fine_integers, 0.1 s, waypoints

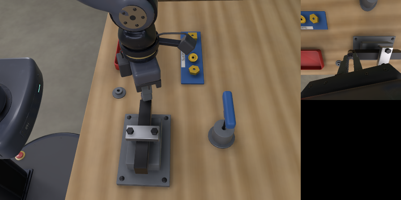R 479 -13 92, 0 0 -100, 23 -97 0, 16. Base. Camera 516 -365 559, -5 57 -82, 100 0 -6
47888,-1252,9158,31187,3637,38,1625,0,0,0

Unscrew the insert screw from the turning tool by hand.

47908,-1195,9180,31251,3028,41,1625,21,71,0
